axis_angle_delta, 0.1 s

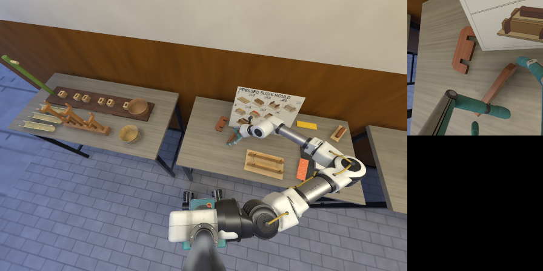R 546 -223 71, 39 39 -83, -59 -59 -55, 145, tips 0 53 154, 80 46 199, -80 46 200. Base. Camera 78 -15 1018, 43 -2 -90, -5 -100 -1

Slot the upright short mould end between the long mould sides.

position: 0.0 -0.3 0.2; rotation: -0.70 0.71 -0.04 22.8; thumb: 0.0 0.0 0.1; index: 0.0 0.0 0.0; middle: 0.0 0.0 0.0
base: 0.0 0.0 0.0
